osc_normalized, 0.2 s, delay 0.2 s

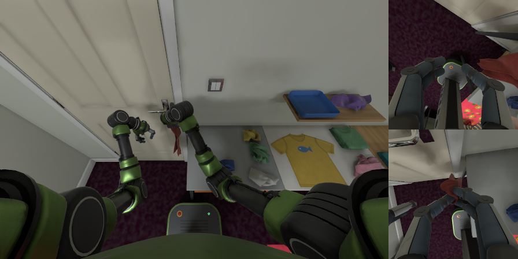R 562 124 1064, 38 1 -93, -2 -100 -2, 0, tips 0 -6 145, 12 7 146, -12 7 146. L 528 298 964, 0 0 -100, 38 -93 0, 30, tips 0 24 145, 12 -23 146, -12 -24 147. Base. Head 0 55. Camera 106 2 1668, 57 0 -82, 0 -100 0

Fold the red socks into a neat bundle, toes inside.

[0.003, 0.001, 0.000, -0.005, -0.002, -0.006, 1.00, 0.000, 0.000, 0.000, 0.000, 0.000, 0.000, 0.000, 0.000, 0.000, 0.000, 0.000, 0.000, 0.000, 0.000, 0.000, 0.52, 0.000, 0.000, 0.000, 0.000, 0.000, 0.000, 0.000, 0.000, 0.000, 0.000, 0.000, 0.000, 0.000, 0.000]
